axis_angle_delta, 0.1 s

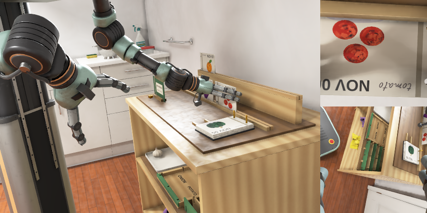R 299 -101 210, -11 71 -70, 35 69 64, 126, tips 0 -75 146, 12 74 147, -12 74 147. L 401 563 83, 64 66 -38, -72 70 1, 126, tips 0 89 137, 12 -87 138, -12 -88 137. Base. Camera 711 -587 390, -46 84 -28, 89 45 -10

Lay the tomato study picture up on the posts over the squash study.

right position: 0.0 0.0 0.0
left position: 0.0 -0.1 1.8; rotation: -0.71 -0.38 -0.59 0.1; thumb: 0.0 -1.0 0.5; index: 0.0 0.5 0.2; middle: 0.0 0.7 0.4
base: 0.0 0.0 0.0
